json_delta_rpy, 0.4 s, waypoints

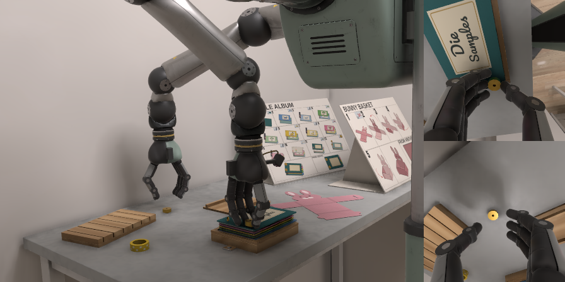R 625 -47 59, -1 0 -100, -46 -89 1, 44, tips 0 -32 145, 23 30 147, 0 30 146, -23 30 146. L 281 39 67, 1 0 -100, -94 34 0, 21, tips 0 20 145, 23 -15 146, 0 -19 147, -23 -15 146. Base. Camera -289 830 376, 64 -76 -14, -77 -64 -4

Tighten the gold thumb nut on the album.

{"right": {"position": {"x": 0.0, "y": -0.1, "z": 0.2}, "rotation": {"roll": -0.1, "pitch": 0.0, "yaw": 0.0}, "thumb": {"thumb_x": 0.0, "thumb_y": -0.2, "thumb_z": 0.4}, "index": {"index_x": 0.0, "index_y": 0.3, "index_z": 0.1}, "middle": {"middle_x": 0.0, "middle_y": 0.2, "middle_z": 0.8}, "ring": {"ring_x": 0.0, "ring_y": 0.2, "ring_z": 0.8}}, "left": {"position": {"x": 1.4, "y": -0.2, "z": 0.0}, "rotation": {"roll": 0.0, "pitch": 0.2, "yaw": 8.7}, "grip": 0.19, "thumb": {"thumb_x": 0.0, "thumb_y": 1.1, "thumb_z": 0.0}, "index": {"index_x": 0.0, "index_y": -1.6, "index_z": 0.0}, "middle": {"middle_x": 0.0, "middle_y": -2.4, "middle_z": 0.2}, "ring": {"ring_x": 0.0, "ring_y": -0.9, "ring_z": -0.1}}, "base": {"forward": 0.1, "left": 0.0, "turn_left": 0.0}}
